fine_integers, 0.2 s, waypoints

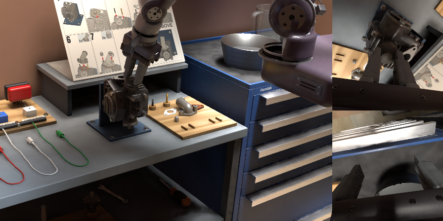R 314 -155 222, 0 0 -100, 0 100 0, 94. L 387 413 184, 34 -1 -94, 89 34 31, 26. Base. Camera -792 1210 703, 72 -56 -40, -59 -80 6
31391,-15472,22227,0,-31392,15,9400,38689,41299,18411,16332,23278,2736,2584,0,0,0

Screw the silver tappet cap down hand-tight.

31435,-15515,22215,0,-31403,4,9400,38615,41367,18422,9924,26281,1573,2584,-18,-11,-1
